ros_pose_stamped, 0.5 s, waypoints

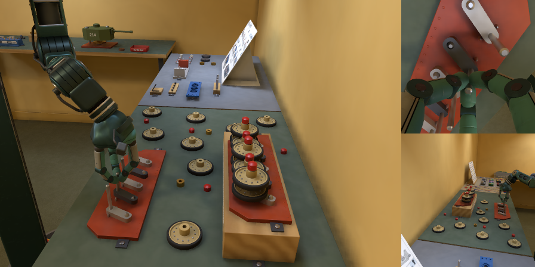R 123 -374 75, 0 -1 -100, -80 60 0, 2, tips 0 -8 152, 9 5 152, -9 5 153. Base. Camera -33 -985 500, 47 76 -46, 86 -52 2
pose: {position: {x: 0.1225, y: -0.3739, z: 0.0747}, orientation: {x: 0.450, y: -0.893, z: 0.002, w: 0.003}}
gripper: {position: 0.0024}
thumb: {thumb_x: 0.0000, thumb_y: -0.0080, thumb_z: 0.1523}
index: {index_x: 0.0086, index_y: 0.0050, index_z: 0.1518}
middle: {middle_x: -0.0092, middle_y: 0.0053, middle_z: 0.1525}
base: {forward: 0.0000, left: 0.0000, turn_left: 0.000}

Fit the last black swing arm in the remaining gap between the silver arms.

pose: {position: {x: 0.1203, y: -0.3721, z: 0.0656}, orientation: {x: 0.450, y: -0.893, z: 0.003, w: 0.003}}
gripper: {position: 0.0000}
thumb: {thumb_x: 0.0000, thumb_y: 0.0018, thumb_z: 0.1472}
index: {index_x: -0.0054, index_y: 0.0000, index_z: 0.1439}
middle: {middle_x: 0.0051, middle_y: -0.0026, middle_z: 0.1440}
